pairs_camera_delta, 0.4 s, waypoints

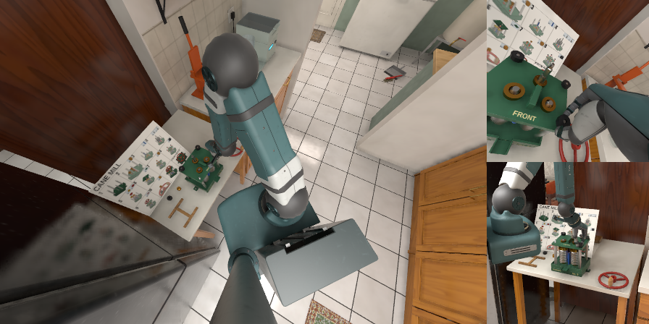R -150 -36 844, 0 44 90, -65 -68 33, 11, tips 15 28 124, 16 64 126, 7 44 72. Base. Camera 929, 0 -44 -90

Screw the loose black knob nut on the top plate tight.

position x=+0 y=+0 z=+0 rotation rx=-0.1 ry=+0.0 rz=+0.0 grip=+6 thumb thumb_x=-8 thumb_y=-3 thumb_z=+0 index index_x=+7 index_y=+3 index_z=+0 middle middle_x=+0 middle_y=+0 middle_z=+0 | base forward=+0 left=+0 turn_left=+0.0
